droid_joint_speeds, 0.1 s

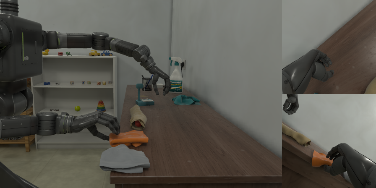R joints -6 46 -33 119 -62 -41 98, 448 -235 824, 77 3 -64, 64 2 77, 24, tips 15 27 125, 21 67 126, 4 67 125, -12 67 121, -28 69 109. L joints 95 28 -105 71 71 -48 50, 657 139 904, -1 -5 -100, -99 10 0, 18, tips 15 -30 124, 21 -64 125, 4 -64 125, -12 -64 121, -28 -65 109. Torso joints 279. Base. Camera 518 -992 1108, 3 98 -18, 100 -3 1

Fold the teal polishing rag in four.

[-0.21, 0.12, 0.01, 0.20, 0.01, -0.13, -0.07, 0.75, 0.000, 0.000, 0.000, 0.000, 0.000, 0.000, 0.000, 0.000, 0.000, 0.000, 0.000, 0.000, 0.000, 0.000, 0.000, 0.00, 0.00, 0.00, 0.00, 0.00, 0.00, 0.00, 0.81, 0.000, 0.000, 0.000, 0.000, 0.000, 0.000, 0.000, 0.000, 0.000, 0.000, 0.000, 0.000, 0.000, 0.000, 0.000, 0.001, 0.000, 0.000, 0.00]
